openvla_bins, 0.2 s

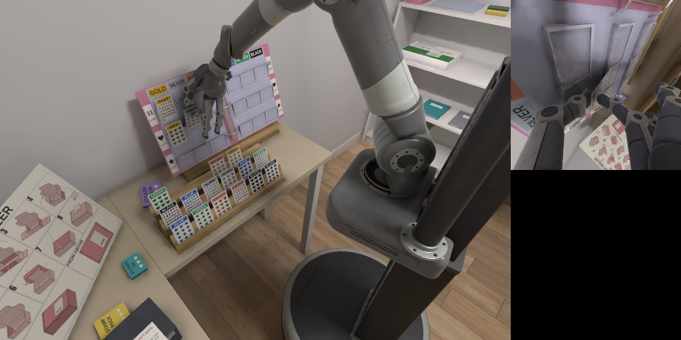R -213 -208 1013, -55 56 62, 63 76 -13, 6, tips 0 -17 177, 30 105 171, 0 12 178, -30 106 171. Base. Camera 1558, -3 -73 -68

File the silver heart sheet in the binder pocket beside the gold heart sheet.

128 128 128 128 128 128 22 128 128 127 128 136 122 128 129 128 128 137 122 128 128 128
